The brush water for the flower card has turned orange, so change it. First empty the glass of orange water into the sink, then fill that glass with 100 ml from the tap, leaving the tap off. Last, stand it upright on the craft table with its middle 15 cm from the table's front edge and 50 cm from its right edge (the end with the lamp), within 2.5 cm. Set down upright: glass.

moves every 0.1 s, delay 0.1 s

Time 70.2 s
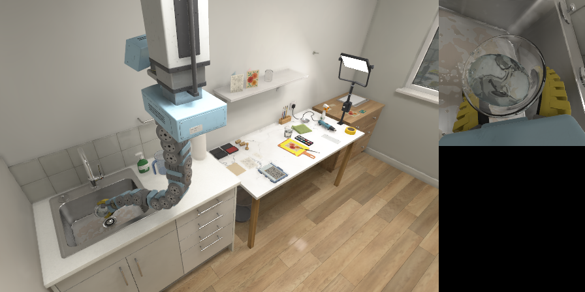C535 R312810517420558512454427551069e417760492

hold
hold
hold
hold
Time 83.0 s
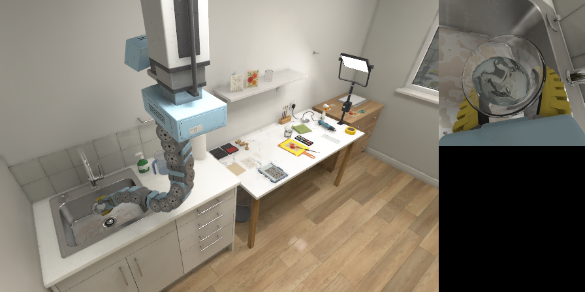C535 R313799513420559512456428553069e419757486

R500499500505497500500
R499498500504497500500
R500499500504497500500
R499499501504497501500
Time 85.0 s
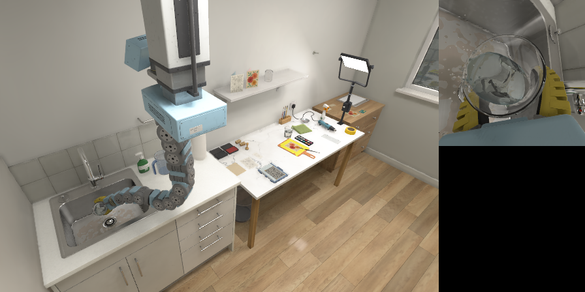C535 R313799513418557512450421536069e421758490

hold
hold
hold
hold
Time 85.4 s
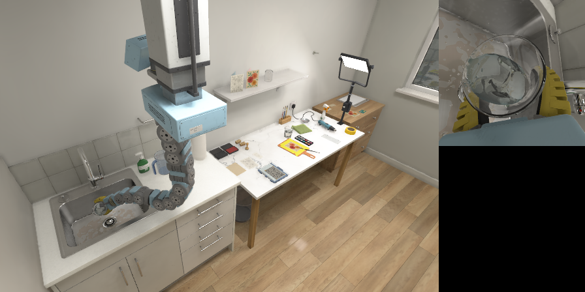C535 R313799513418557512450421536069e421758490

R500499500498502500500
R500498500495504500500
R500497500492505500500
R500497500490507500500
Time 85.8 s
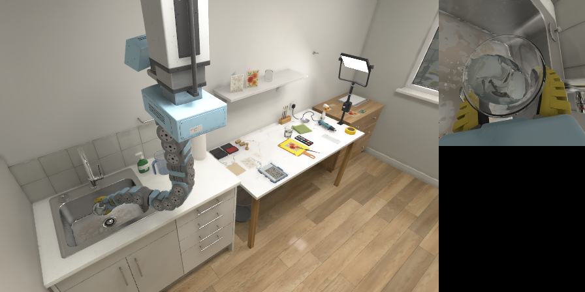C535 R313799513419557512452423542069e420757487

R500497499490508500500
R500497499489508500500
R500497499488509500500
R501496498487509500500e495495491
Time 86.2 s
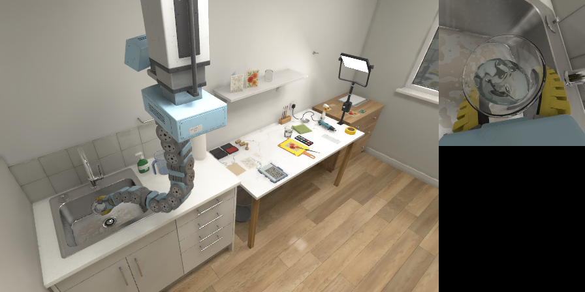C535 R314798513421560512458432560069e417755482

R501495497487509499500e494494491
R502495498486509499500e491492488
R501494498485510499500e490490487
R502494497485510499500e490489488
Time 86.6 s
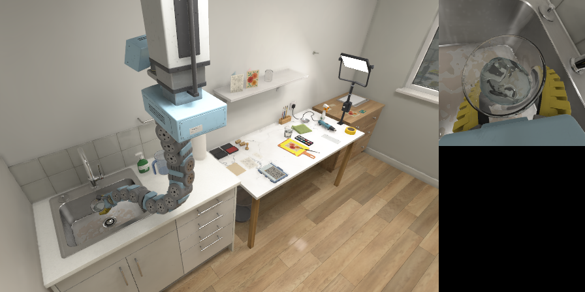C535 R314796512423563510468448579069e414751477

R501493497486509499500
R501493497486509499500
R501493498485510499500
R501493498486509499500
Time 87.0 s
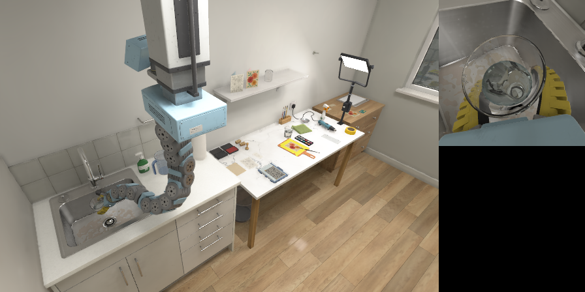C535 R315793510425566506480468592069e409746472

R499494499492505499500
R499497500
R500499500500500500500
hold
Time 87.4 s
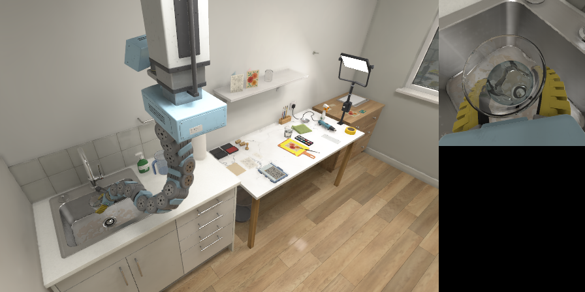C535 R315792510426568505486478596069e407744471

hold
R500497499494504500500
R501494498488508499500
R501493497487509499500
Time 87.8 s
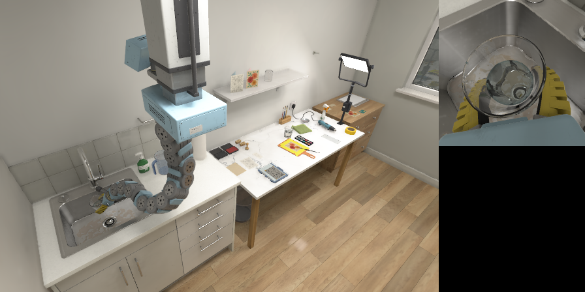C535 R315791509427568503490484598069e406741470

R500494498489507499500
R500496498492505499500
R500497500495503500500
hold
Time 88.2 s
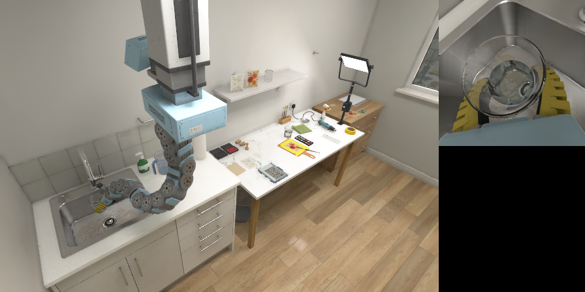C535 R316789509428569500500499600069e403738469

R500499499499501500500
hold
hold
hold
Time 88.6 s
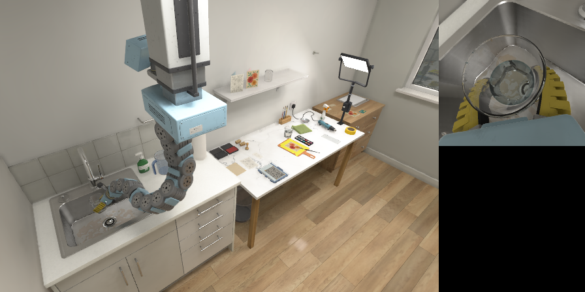C535 R316789508428569500501501600069e403737468

hold
hold
hold
hold
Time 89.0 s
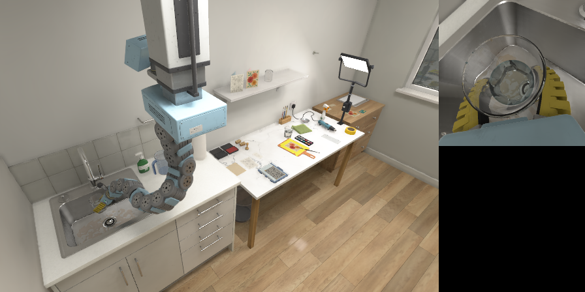C535 R316789508428569500501501600069e403737468

hold
hold
R502491495500497500500
R505481487500493500500
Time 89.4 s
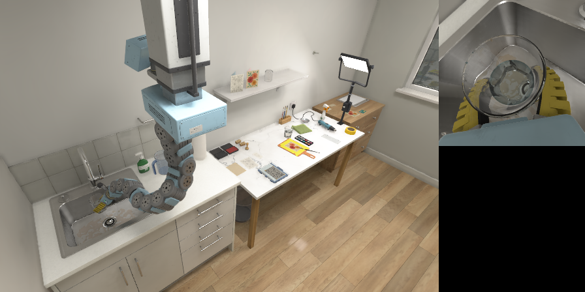C535 R316789508428569500500501600070e403737468

R509473477500489500500e508491493
R512468470500486500500e511489491
R514471462500485500500e513491489
R514478460500485500500
